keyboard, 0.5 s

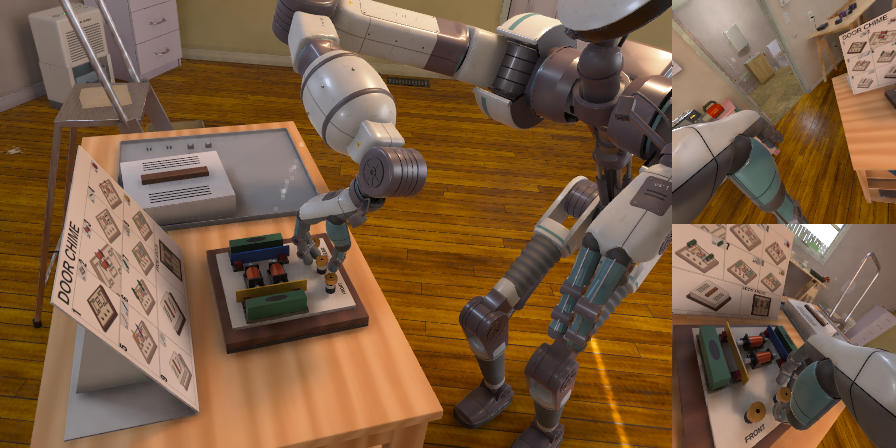R 4 664 839, 0 100 2, -82 -1 57, 28, tips 21 34 153, 34 82 155, 9 82 154. L 324 438 493, 0 100 0, 72 0 70, 119, tips 22 14 152, 30 -130 154, 6 -130 154. Base. Camera 732, 3 57 82, 100 -5 0

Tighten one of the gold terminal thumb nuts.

R> r19 x1
